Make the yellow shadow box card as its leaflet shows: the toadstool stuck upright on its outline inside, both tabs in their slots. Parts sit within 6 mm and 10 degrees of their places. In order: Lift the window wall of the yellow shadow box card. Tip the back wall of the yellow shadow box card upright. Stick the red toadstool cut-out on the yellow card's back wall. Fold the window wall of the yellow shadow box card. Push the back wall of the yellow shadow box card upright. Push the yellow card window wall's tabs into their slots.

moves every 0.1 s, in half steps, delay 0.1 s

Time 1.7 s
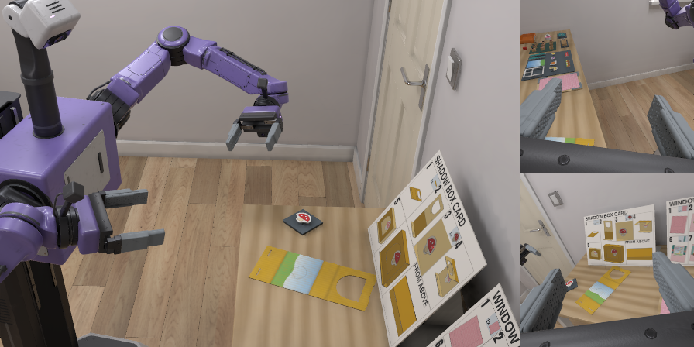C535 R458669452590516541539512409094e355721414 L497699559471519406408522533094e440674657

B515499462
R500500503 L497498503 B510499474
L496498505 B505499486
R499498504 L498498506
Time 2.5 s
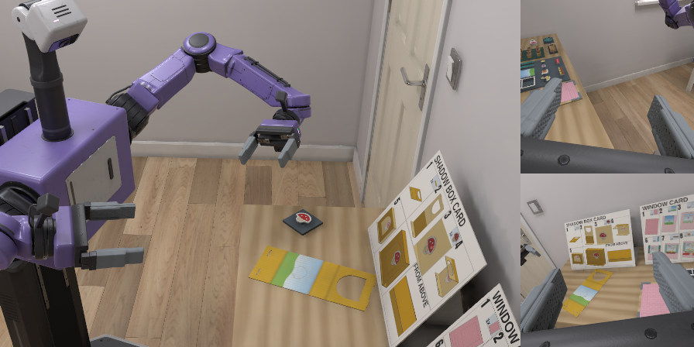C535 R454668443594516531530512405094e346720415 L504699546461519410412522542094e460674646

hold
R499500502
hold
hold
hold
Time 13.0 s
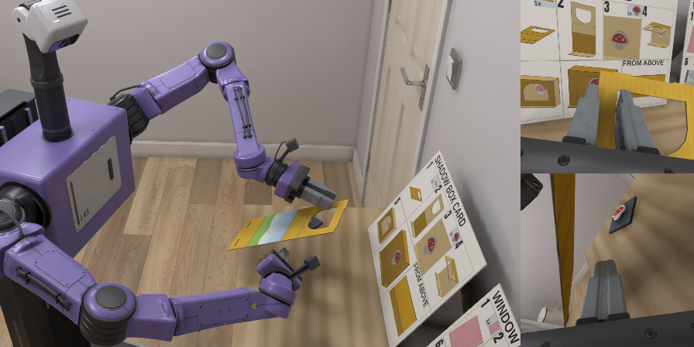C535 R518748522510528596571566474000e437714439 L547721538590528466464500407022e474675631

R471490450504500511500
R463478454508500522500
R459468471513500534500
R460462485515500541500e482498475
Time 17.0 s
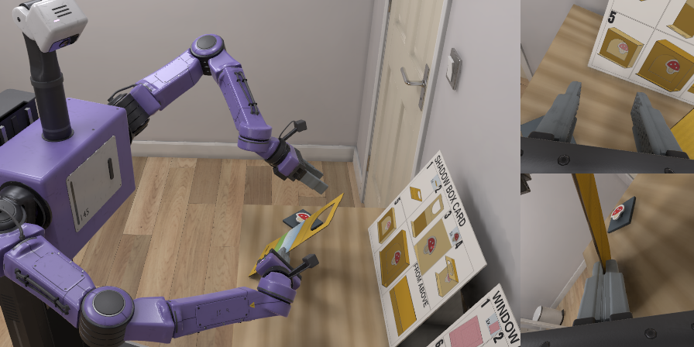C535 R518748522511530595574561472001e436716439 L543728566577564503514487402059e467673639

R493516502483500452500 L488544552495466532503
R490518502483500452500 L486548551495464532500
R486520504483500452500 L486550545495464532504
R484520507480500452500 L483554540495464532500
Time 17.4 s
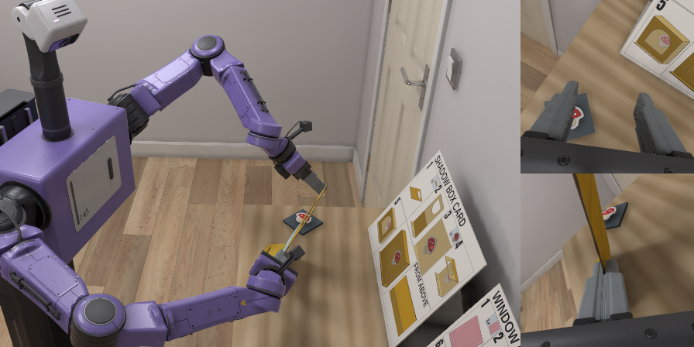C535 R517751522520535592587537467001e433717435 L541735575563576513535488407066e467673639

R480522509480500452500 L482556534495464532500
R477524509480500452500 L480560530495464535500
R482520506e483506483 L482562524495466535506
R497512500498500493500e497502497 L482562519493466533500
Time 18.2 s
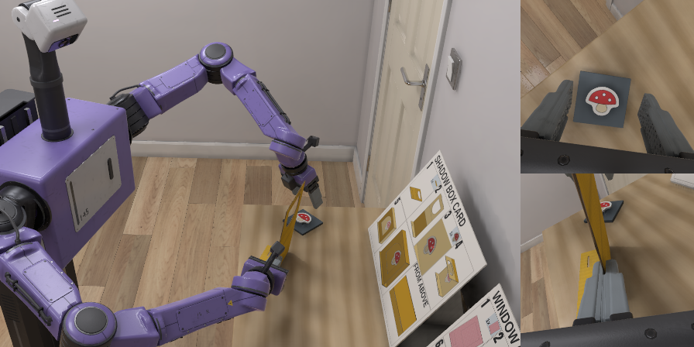C535 R515755523527537589592517465001e429719431 L536752582529593525566499425072e472676634

R523512491517500542500 L500500500500498500500
R522514492516502544500
R522516492514500543500
R522518492514500543500
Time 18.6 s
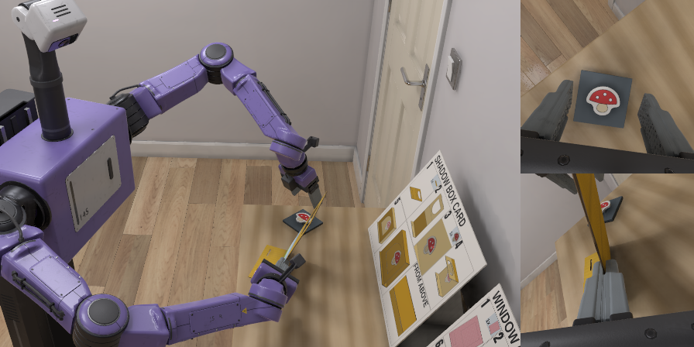C535 R519756521518533593585542468001e433720437 L536752583528593525567500426072e473676633

R522518492515500541500 L500500500
R521520494515502541500
R518516494513502534500
hold
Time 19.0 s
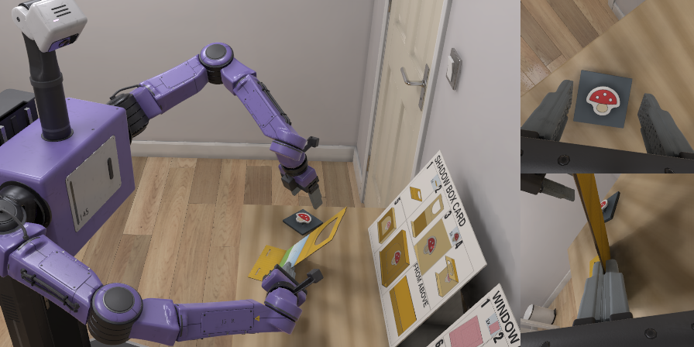C535 R522758520510529595573563473001e438720445 L536752583528593525567500426072e473676633

hold
R503504500
hold
hold
L501540498499500502496
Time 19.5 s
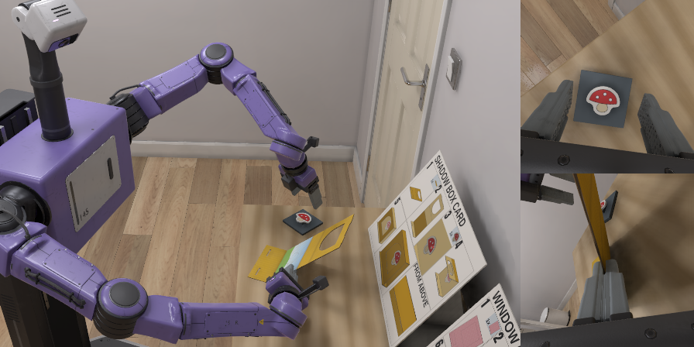C535 R523759520509527596568568475001e439721449 L536752582528593525567500426072e473676633

L501576498500500503492
L500588500
L500570500
L500540500
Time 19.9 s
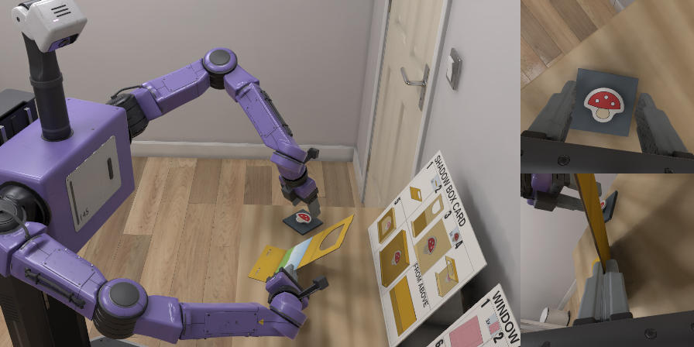C535 R523759520509527596568568475001e439721449 L536761582527593525567501426064e475679632

L500522500
hold
hold
hold
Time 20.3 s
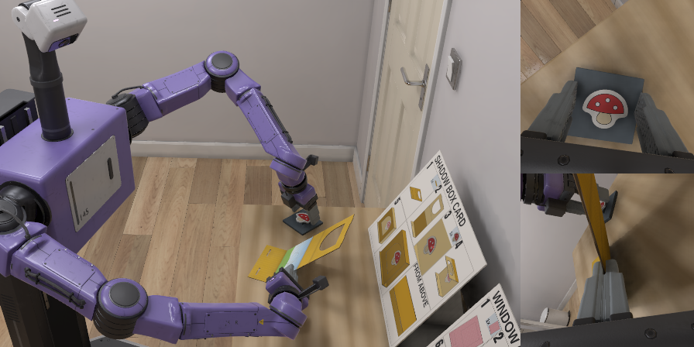C535 R523759520509527596568568475001e439721449 L536766582527593525567501426064e476682631

hold
L500500500500500497491
L500500500500500497483
hold
hold
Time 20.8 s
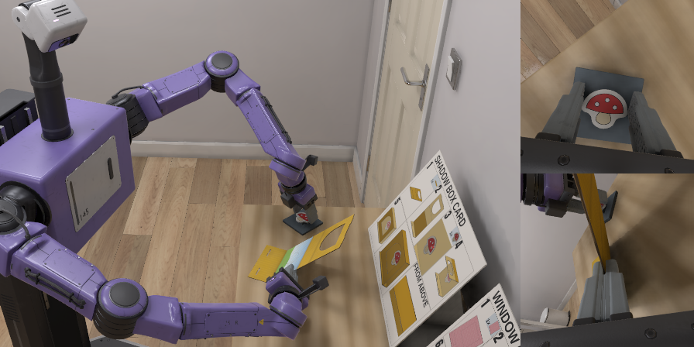C535 R523759520509527596568568475001e439721449 L536766582528593525567500426049e476682631

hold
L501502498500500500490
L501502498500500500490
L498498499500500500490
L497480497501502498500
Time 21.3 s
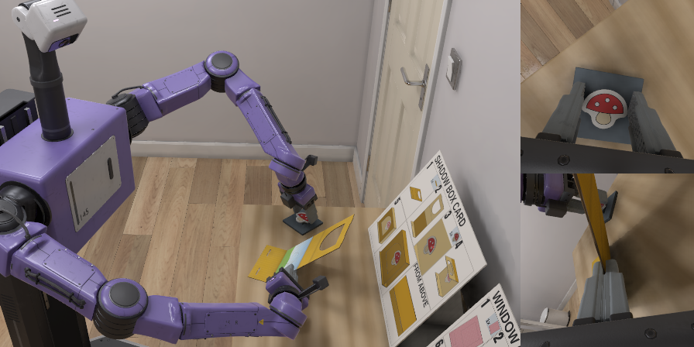C535 R523759520509527596568568475001e439721449 L536766582528593525567499426048e476682631

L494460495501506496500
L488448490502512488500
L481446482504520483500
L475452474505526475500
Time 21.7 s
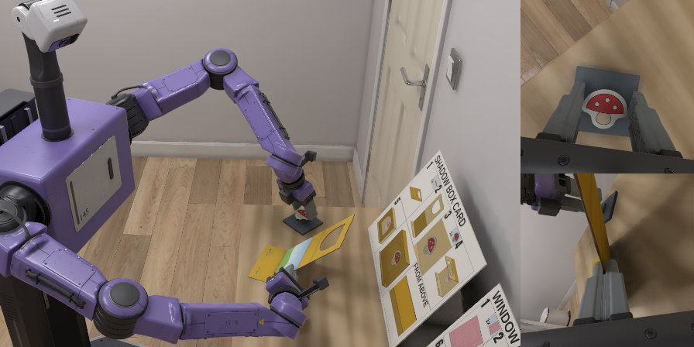C535 R523759520509527596568568475001e439721449 L535761582531592524565498424049e474680633

L471458466506532471500
L469462459505534468500
L467468452505536468500
L469472446507536467500
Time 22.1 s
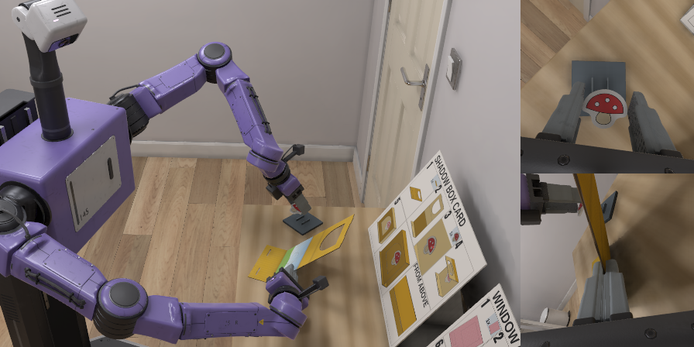C535 R523759520509527596568568475001e439721449 L531754577548585521551492415048e471677636

L472476440507536467500
L474482437507536467500
L477484434505538465500
L479490431505538465500
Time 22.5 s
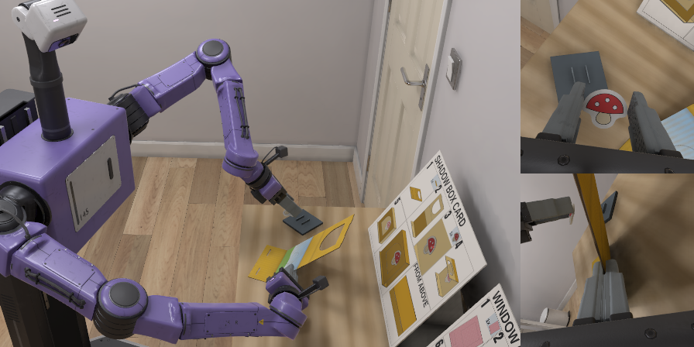C535 R523759520509527596568568475001e439721449 L526750568566574512531488406048e471674635

L480494429505538465500
L483498429507538467500
L485502428505538468500
L487506427505538468500
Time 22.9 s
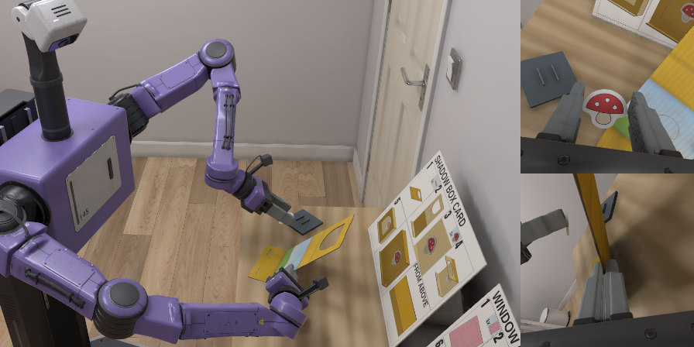C535 R523759520509527596568568474001e439721449 L523748557580559500509487401048e474673629

L490510427504536467500
L492514428505536465500
L495518428505538465500
L496522429505538465500
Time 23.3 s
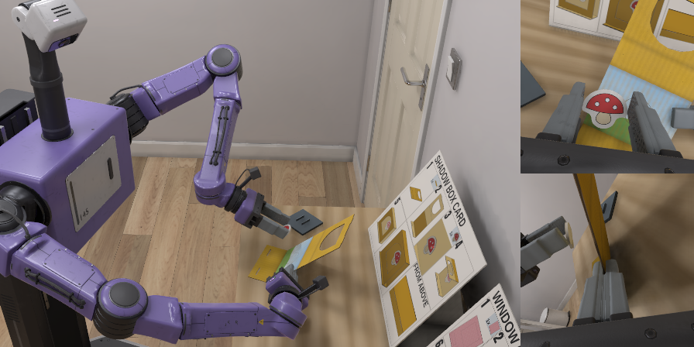C535 R523759520509527596568568474001e439721449 L521749545588544484487491401048e479673619

L498524433505536468500
L498518452503526477500
hold
hold
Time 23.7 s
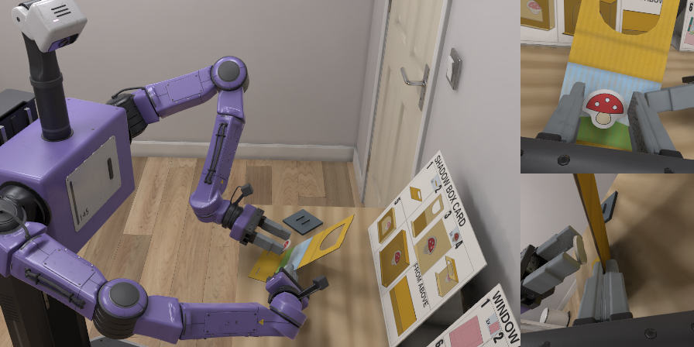C535 R523759520509527596568568475001e439721449 L521753535590529468467499406048e483676609

hold
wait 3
L503500500
hold
hold
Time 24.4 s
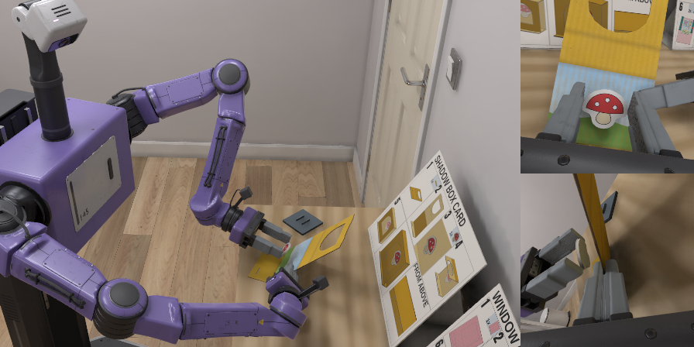C535 R523759520509527596568568475001e439721449 L520753533590527466464499407048e483677608

L502500501
hold
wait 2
L512514495500502500500
L522526492498502499500
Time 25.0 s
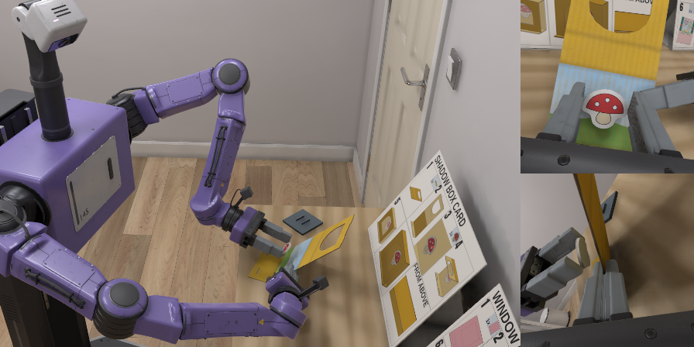C535 R523759520509527596568568474001e439721449 L521753534590527466464499407048e483677608

L529530490
L525526492498502499500
L518516494
L511512496
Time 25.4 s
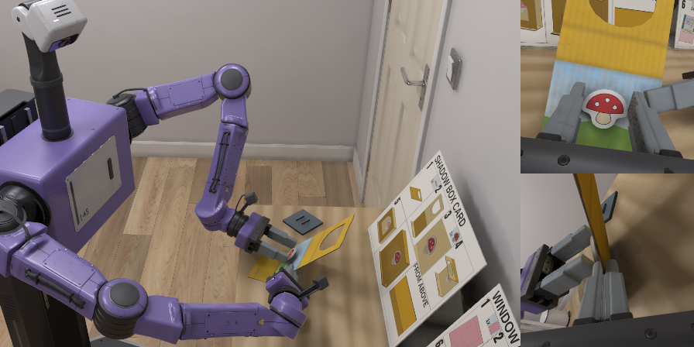C535 R523759520509527596568568475001e439721449 L524757532590526465464499407048e485680607

hold
L505506497
L504506498
L507506498
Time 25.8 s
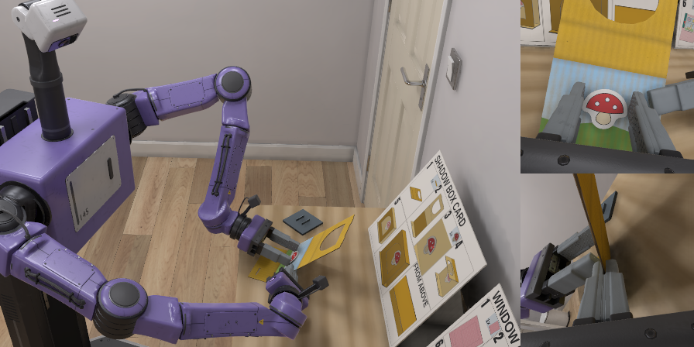C535 R523759520509527596568568474001e439721449 L526758532590526464463499407048e485681607

L507508498
L507508498502500501514
L507508498502500501508
hold
hold
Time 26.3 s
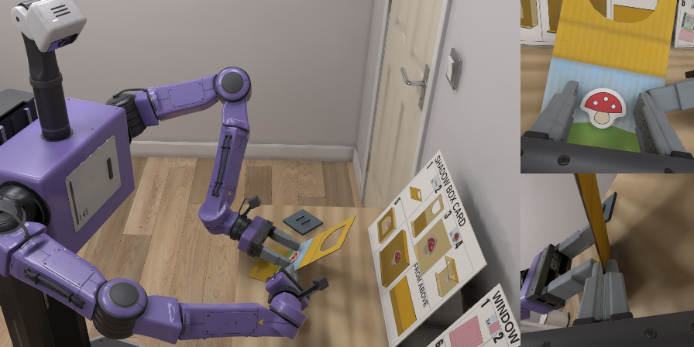C535 R523759520510527596568568474001e439721449 L526758532590526464463499407057e485681606

hold
L496498502
L488490505
L474474510
L464464515
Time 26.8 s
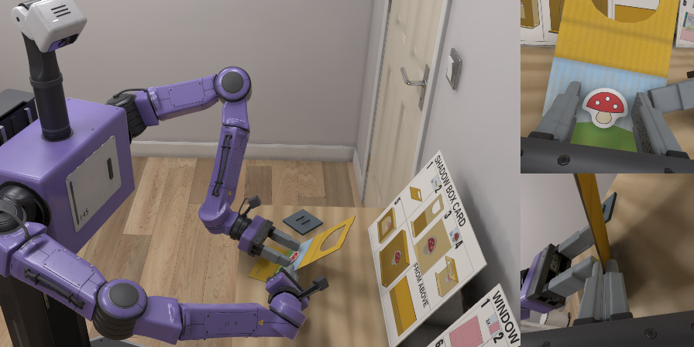C535 R523759520510527596568569474001e439721449 L526758532590526464463499407056e485681607

L469468513
L481482508
hold
hold
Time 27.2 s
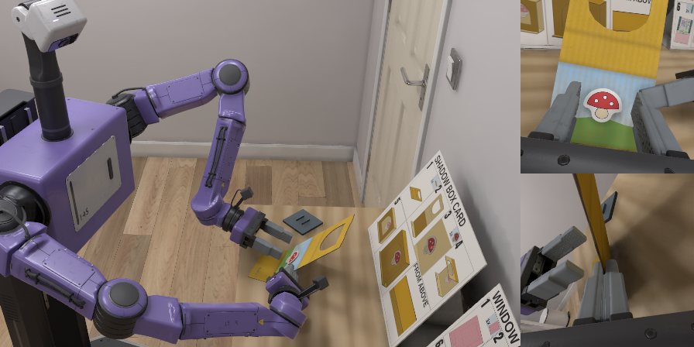C535 R523759520509527596568568474001e439721449 L521753534589527464463499407056e483677609

hold
R495498503493500486500 L502498510502512510503
R488492505487500471500 L502496520503524521496
R481488508483500458500 L501494527506534528500
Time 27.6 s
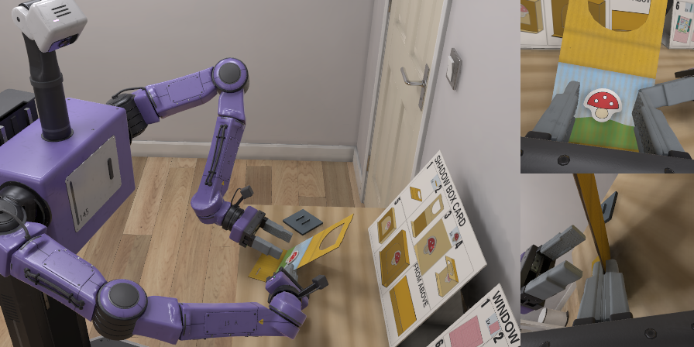C535 R523759520509527596569568474001e439721449 L520753534589527463462499408059e483677610

R480488509481500453500 L499492530506540531497
R481492508483498460500 L497490532506542531500
R484494507485498467500 L499488533507544529497
R486498504489498473500 L500486534507546524500
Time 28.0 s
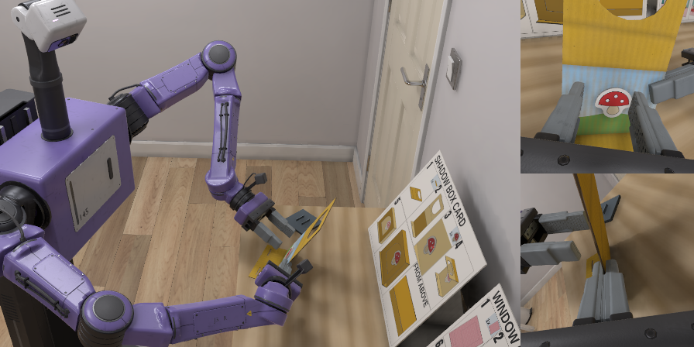C535 R520756521517533593583546468001e435720440 L521752539572543446443494418047e474673629

R488498505489500475500 L500484534506548518500
R489500504491500477500 L502482535503550513500
R486500504489500475500 L502480535498550509495
R485500506487500469500 L505478535492550501500
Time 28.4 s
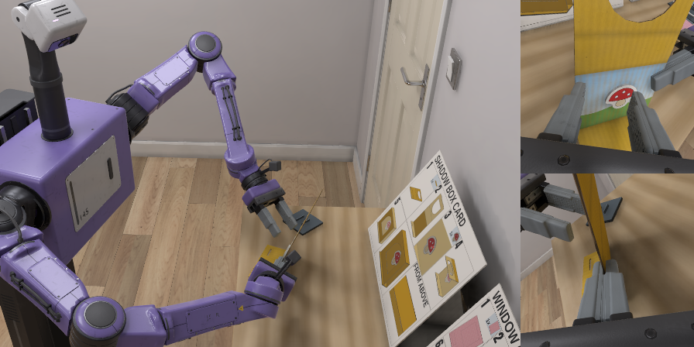C535 R518755522522535591589532466001e432720436 L521749545552551431424490436042e463673643

R481500508485500462500 L505478532487550497500
R478500508483498458500 L506478531481548492500
R478500508483498460500 L506478531476546491497
R483502504489498473500 L507478532472542490500
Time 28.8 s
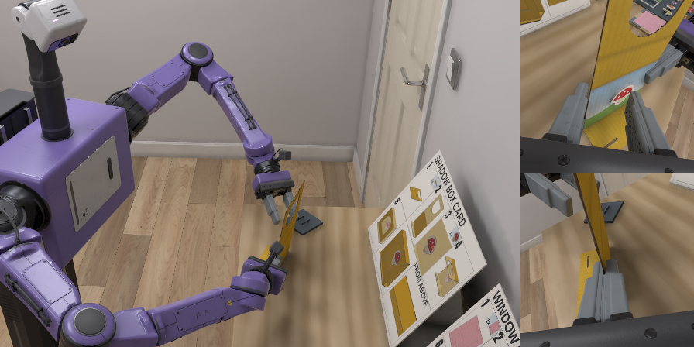C535 R514754523530537588593510465001e429720431 L521745549531545416410487459039e455684653

R490504502 L507474529469540490500
L508472525465538489500
L506470521462536489497
L508470519459534490500
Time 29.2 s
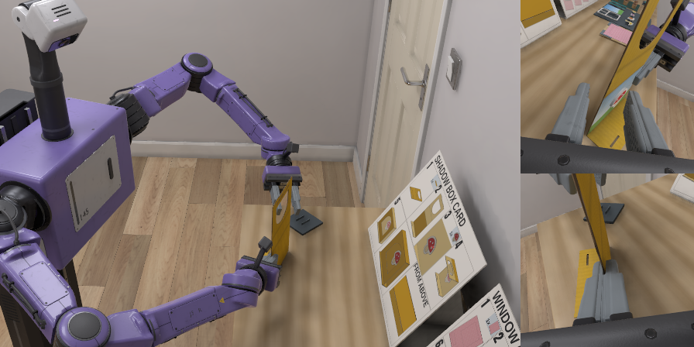C535 R513754524533537587594500465001e426720429 L522741554514529405402487482036e454693655

L507470516458532491500
L509470515457532493500
L508472512458532494497
L508472509457530496507
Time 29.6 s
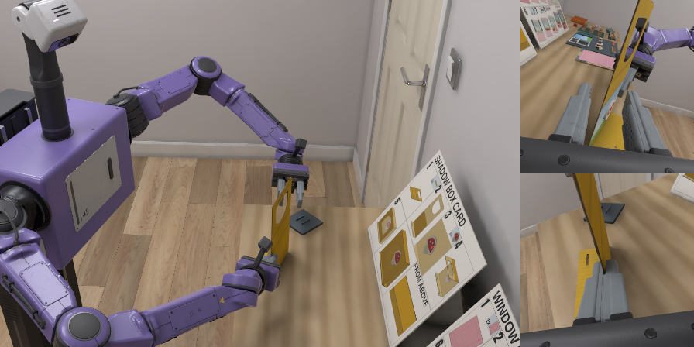C535 R513754524533537587594500465001e426720429 L523736557497506400400491503033e460694651

L508474506456530497500
L507476501456530500500
L505478494455530502497
L505480488456528503507
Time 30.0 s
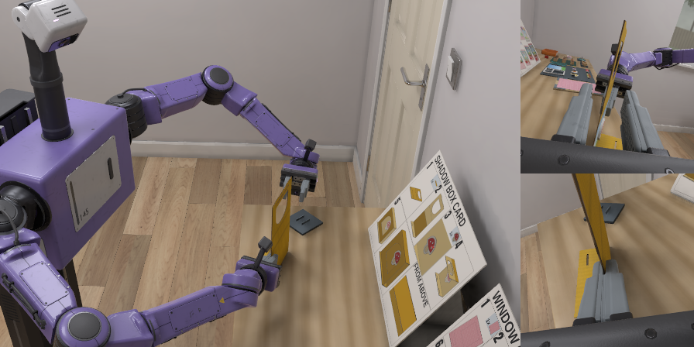C535 R513754524533537587594500465001e426720429 L524733559482485403402495519033e469697643

L501482480458526504496
L490488458469520503500
L478494435480512502491
L474498432492504501500
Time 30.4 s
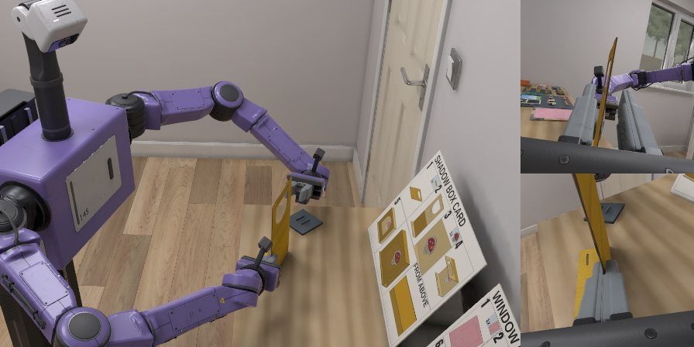C535 R513754524533537587594500465001e426720429 L524729555468463413406500534021e477705632

L478500445
L487502469
L494502485
hold
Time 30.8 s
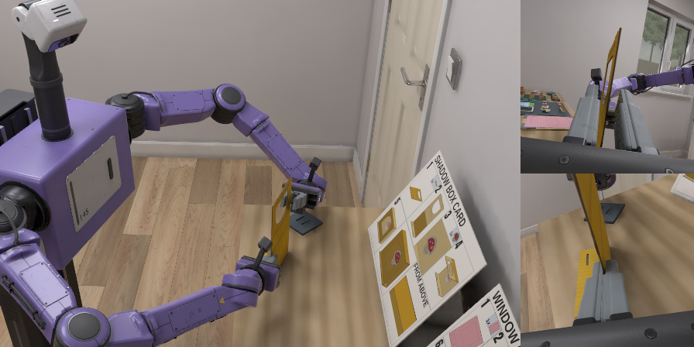C535 R513754524533537587594500465001e426720429 L521729546468460414406501535021e478705629

hold
hold
L500500500500500500479
hold
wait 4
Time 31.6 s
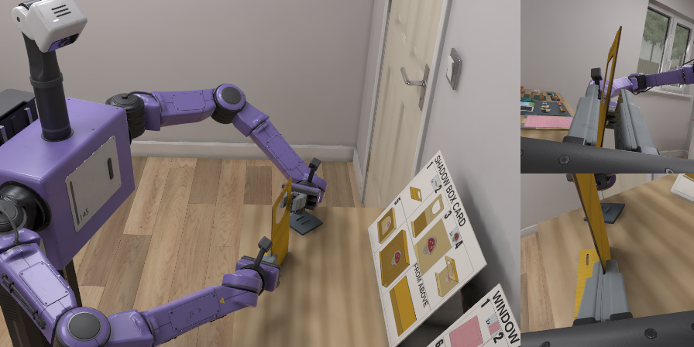C535 R513754524533537587594500465001e426720429 L521729546468461414406501535014e478705629

hold
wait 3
L496500502498500490500
R500502500 L492500504492500481500
L484502507489500470500
